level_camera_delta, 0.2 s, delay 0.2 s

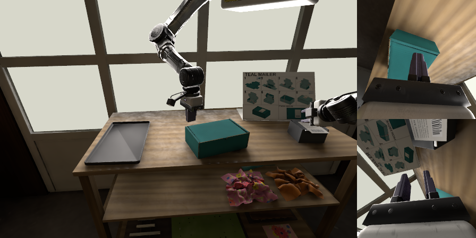R 543 322 685, 1 53 85, -12 84 -52, 30. L 46 317 676, 0 100 -1, -46 0 89, 0. Base. Camera 480, -1 43 90, 100 2 0

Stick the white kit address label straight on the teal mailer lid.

R500500501500500500500 L500500501500500500500 B517484430
